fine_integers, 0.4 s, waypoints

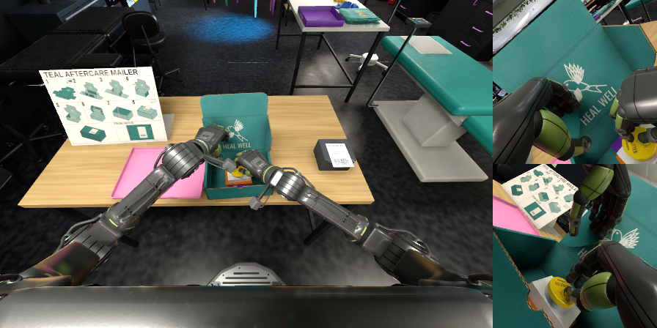R 470 23 884, 40 36 -84, 62 56 54, 4, tips 15 37 124, 21 57 125, 4 56 125, -12 57 122, -28 59 109. L 499 79 961, 37 -12 -92, -89 25 -38, 45, tips 15 -16 124, 21 -77 125, 4 -76 125, -13 -78 122, -28 -80 109. Base. Head 0 54. Camera 94 0 1430, 58 0 -81, 0 -100 0
46956,2321,88411,11391,25669,7557,404,1538,3747,12443,2098,5663,12514,385,5640,12543,-1234,5695,12173,-2759,5868,10920,49857,7900,96086,-17308,22966,-4688,4549,1523,-1641,12434,2129,-7732,12525,431,-7648,12509,-1280,-7762,12180,-2762,-7994,10897,0,0,0,-8,9479

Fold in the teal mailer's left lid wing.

46911,2099,87635,11460,25740,7361,2167,1416,1977,12716,2096,5670,12513,388,5633,12545,-1235,5671,12112,-2766,5875,10923,50387,7819,95983,-17474,22838,-4527,4665,1513,-1653,12433,2125,-7714,12523,437,-7879,12520,-1281,-7811,12118,-2776,-7959,10874,6,4,-1,4,9479
